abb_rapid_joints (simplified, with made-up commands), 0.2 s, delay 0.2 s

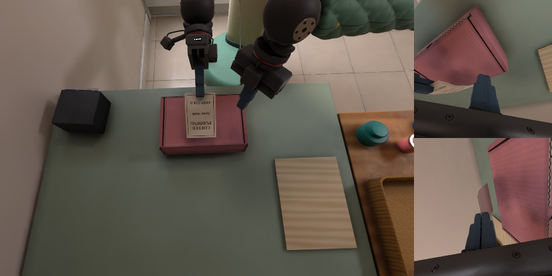R joints 9 -3 -26 104 -1 -43 -87, 796 99 156, 85 39 -34, -31 -14 -94, 0. L joints 38 41 -48 108 45 -83 28, 785 208 161, 35 -13 -93, 35 94 0, 0. Torso joints 901. Base. Camera 1041 234 624, -29 -15 -95, -40 92 -2
T_ROB_R: MoveAbsJ [9.2,-2.9,-26.2,104.4,-1.3,-43.4,-87.2], v10, fine, tool0;
T_ROB_R: g_MoveTo 0.1;
T_ROB_L: MoveAbsJ [38.4,41.2,-47.7,107.8,44.9,-82.9,27.6], v10, fine, tool0;
T_ROB_L: g_MoveTo 0.0;
Set_torso [901.0];
Set_base [0.0,0.0,0.0];

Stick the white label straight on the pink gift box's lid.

T_ROB_R: MoveAbsJ [8.9,-3.1,-26.2,103.6,-1.4,-42.3,-87.4], v20, fine, tool0;
T_ROB_R: g_MoveTo 0.0;
T_ROB_L: g_MoveTo 0.1;
Set_base [0.0,0.2,0.0];
